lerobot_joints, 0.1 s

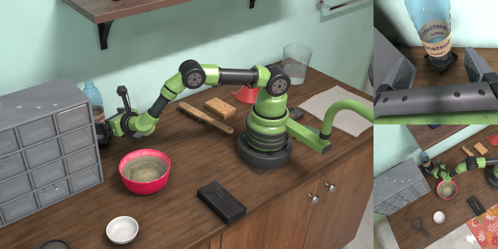R joints 22 73 71 -125 63 -53, 404 -311 124, 22 -92 -33, -97 -23 -1, 94. Camera 830 699 865, -48 -66 -58, -81 59 0
{"j1.pos": 22.1, "j2.pos": 72.7, "j3.pos": 70.7, "j4.pos": -124.9, "j5.pos": 63.0, "j6.pos": -53.5, "grip.pos": 100}

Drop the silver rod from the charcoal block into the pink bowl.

{"j1.pos": 13.2, "j2.pos": 62.3, "j3.pos": 87.6, "j4.pos": -109.0, "j5.pos": 62.5, "j6.pos": -52.5, "grip.pos": 100}
